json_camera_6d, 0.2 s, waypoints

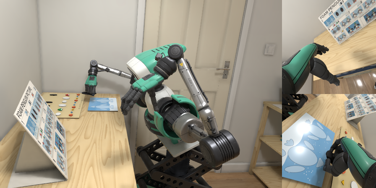R -330 11 1628, -7 95 30, 6 31 -95, 10, tips 18 29 106, 17 65 108, 7 44 73, -10 41 65, -21 39 58. L -2 52 814, -8 95 29, 95 -2 31, 96, tips 15 12 123, 21 -106 124, 4 -106 125, -13 -107 122, -28 -104 102. Base. Camera 561, 7 -95 -29
{"right": {"position": [-0.330, 0.011, 1.628], "rotation": [0.996, 0.046, 0.077, 0.059, 0.307, -0.950], "gripper": 0.010, "thumb": [0.018, 0.029, 0.106], "index": [0.017, 0.065, 0.108], "middle": [0.007, 0.044, 0.073], "ring": [-0.010, 0.041, 0.065], "little": [-0.021, 0.039, 0.058]}, "left": {"position": [-0.002, 0.052, 0.814], "rotation": [-0.306, -0.301, 0.903, 0.949, -0.019, 0.315], "gripper": 0.096, "thumb": [0.015, 0.012, 0.123], "index": [0.021, -0.106, 0.124], "middle": [0.004, -0.106, 0.125], "ring": [-0.013, -0.107, 0.122], "little": [-0.028, -0.104, 0.102]}, "base": [0.000, 0.000, 0.000]}

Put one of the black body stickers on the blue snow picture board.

{"right": {"position": [-0.279, 0.011, 1.647], "rotation": [0.993, 0.028, 0.118, 0.104, 0.302, -0.948], "gripper": 0.009, "thumb": [0.018, 0.029, 0.106], "index": [0.018, 0.064, 0.108], "middle": [0.007, 0.044, 0.073], "ring": [-0.010, 0.041, 0.064], "little": [-0.021, 0.039, 0.058]}, "left": {"position": [-0.002, 0.052, 0.814], "rotation": [-0.306, -0.301, 0.903, 0.949, -0.019, 0.315], "gripper": 0.096, "thumb": [0.015, 0.012, 0.123], "index": [0.021, -0.106, 0.124], "middle": [0.004, -0.106, 0.125], "ring": [-0.013, -0.107, 0.122], "little": [-0.028, -0.104, 0.102]}, "base": [0.000, 0.000, 0.000]}
